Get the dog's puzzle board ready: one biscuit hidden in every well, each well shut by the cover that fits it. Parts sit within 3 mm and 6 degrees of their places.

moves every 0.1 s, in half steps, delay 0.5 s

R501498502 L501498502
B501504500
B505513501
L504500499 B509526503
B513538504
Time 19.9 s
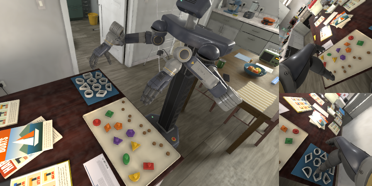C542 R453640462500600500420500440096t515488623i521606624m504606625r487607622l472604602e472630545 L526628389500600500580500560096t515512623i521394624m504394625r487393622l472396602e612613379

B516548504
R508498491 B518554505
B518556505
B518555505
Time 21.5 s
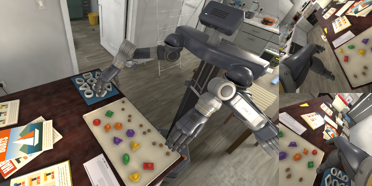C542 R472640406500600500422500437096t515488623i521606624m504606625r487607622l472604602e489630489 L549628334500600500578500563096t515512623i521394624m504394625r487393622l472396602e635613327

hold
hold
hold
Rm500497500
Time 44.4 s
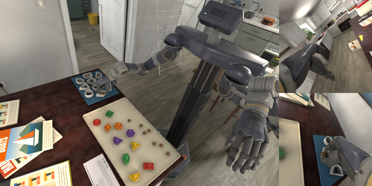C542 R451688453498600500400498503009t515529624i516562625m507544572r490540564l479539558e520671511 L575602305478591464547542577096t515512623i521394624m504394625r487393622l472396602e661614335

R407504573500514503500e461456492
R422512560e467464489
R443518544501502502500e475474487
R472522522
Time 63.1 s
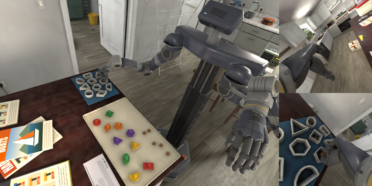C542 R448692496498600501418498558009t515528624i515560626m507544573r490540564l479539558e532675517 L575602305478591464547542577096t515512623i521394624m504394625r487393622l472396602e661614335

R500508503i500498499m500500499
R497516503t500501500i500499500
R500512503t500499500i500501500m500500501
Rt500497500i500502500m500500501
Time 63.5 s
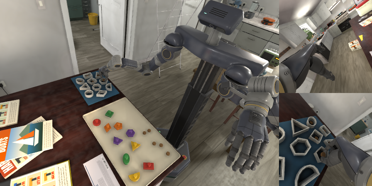C542 R448692495498600501418497558009t515528624i515560626m507544573r490540564l479539558e532675517 L575602305478591464547542577096t515512623i521394624m504394625r487393622l472396602e661614335

Ri500502500
hold
Rt500496500i500503500
R502490499t499492501i499511500r500500501l500500501
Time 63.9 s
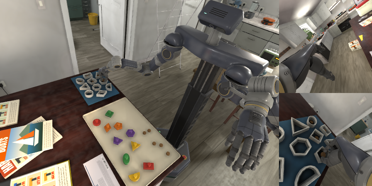C542 R447694495498600501418498558010t515528624i515561626m507544572r490540564l479539558e532676517 L575602305478591464547542577096t515512623i521394624m504394625r487393622l472396602e661614335

R503478497t499490501i499512500m500500501
R517472480500498500500t500489501i499513500
R534476454500494500500t500492500r500500501e495500494
R552484428500484500500t501500500i500499500m499499500e504508489
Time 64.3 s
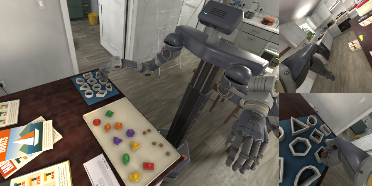C542 R448695495498600501418497558010t515527624i516561626m507544573r490540564l479539558e533676517 L575602305478591464547542577096t515512623i521394624m504394625r487393622l472396602e661614335

R564490412499474498500t500506500i500496500e512516484
R569494405499462498500t500507500e520518483
R569498405500450500500t500505500i500497500e525518486
R569500405500442500500e526516490
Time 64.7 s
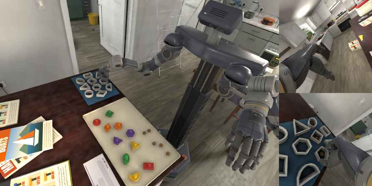C542 R450690492498600502418497557026t515518625i515574625m507544574r490540565l478539559e531675516 L575602305478591464547542577096t515512623i521394624m504394625r487393622l472396602e661614335

R570500404499438498500e522512492
R570498404499436498500e514506495
R569500405500436500500e503502497
R569500405499436498500e492500497
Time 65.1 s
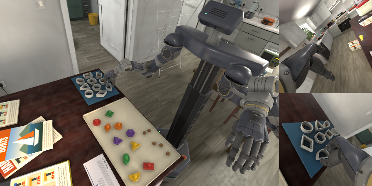C542 R464688472498600501406498535020t515522624i515571625m506543574r490540566l478539559e534678513 L575602305478591464547542577096t515512623i521394624m504394625r487393622l472396602e661614335

R570500404499436498500e481496493
R569500403497436500500e470492489
R567500404497436500500e459490483
R569498405500436500500e448486474
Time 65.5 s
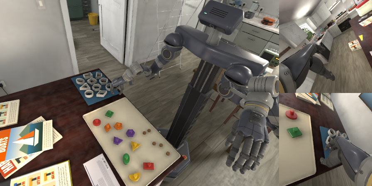C542 R480688450498600500401498488018t515524624i515570625m506543574r490540566l478539559e539681511 L575602305478591464547542577096t515512623i521394624m504394625r487393622l472396602e661614335

R569498405500436500500e441480466
R567500404499438498500e439478458
R567500404499442498500e438476445
R567502404497450500500e446476433
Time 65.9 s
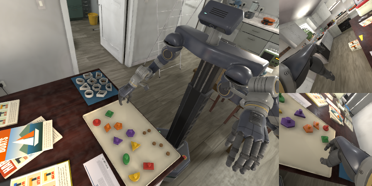C542 R497689426498600499422498437018t515524624i515570625m506543574r490540566l478539559e532679509 L575602305478591464547542577096t515512623i521394624m504394625r487393622l472396602e661614335

R564508406497460500500e458480425
R556516419499472498500e475486432
R544524435499484498500e491494444
R527526461497494500500e502502469
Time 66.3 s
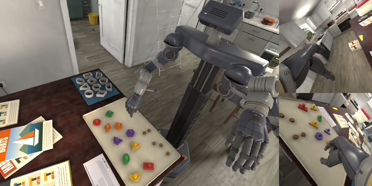C542 R513689404499600499460499408018t515524624i515570625m506543574r490540566l478539559e518674498 L575602305478591464547542577096t515512623i521394624m504394625r487393622l472396602e661614335

R511526485
R503516497
hold
hold
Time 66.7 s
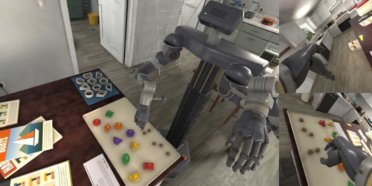C542 R525691388500600499482499402018t515524624i515570625m506543574r490540566l478539559e512671486 L575602305478591464547542577096t515512623i521394624m504394625r487393622l472396602e661614335

R498500501500500500500
hold
Rt500502500i500497500
R500508506t500510500i500489500
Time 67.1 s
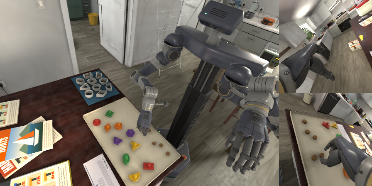C542 R527696384500600498483498401018t515524624i515570625m506543574r490540566l478539559e513672482 L575602305478591464547542577096t515512623i521394624m504394625r487393622l472396602e661614335

R498522507t500502500i500498500
R498520504t500501500i500498500
R500508503t500504500i500496500
R500504503t500504500
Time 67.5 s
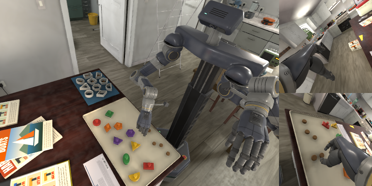C542 R527696383500600498483498401018t515524624i515570625m506543574r490540566l478539559e513672482 L575602305478591464547542577096t515512623i521394624m504394625r487393622l472396602e661614335

Rt500505500
Rt500503499i500497499
Rm500500499r500500499l501500499
hold
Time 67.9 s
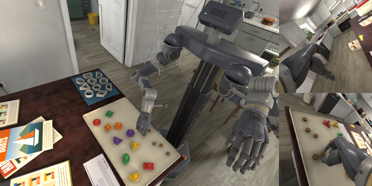C542 R527699384500600498483498401011t515528624i515565626m506543574r490540566l478539559e515673484 L575602305478591464547542577096t515512623i521394624m504394625r487393622l472396602e661614335

Rt500503499m500500498r500500498
R500498503
R498490504
R492472509
R485458516500502500500
R462454533500506500500
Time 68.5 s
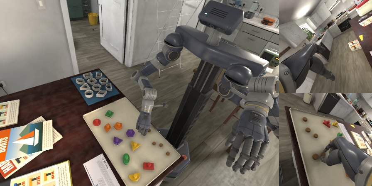C542 R527699384500600498483498401008t515529625i515562626m506543573r490540565l479539558e515673484 L575602305478591464547542577096t515512623i521394624m504394625r487393622l472396602e661614335

R440458553500508500500e485484540
R423470567502512499500e491486556
R411482575503516500500
R407492576504520499500
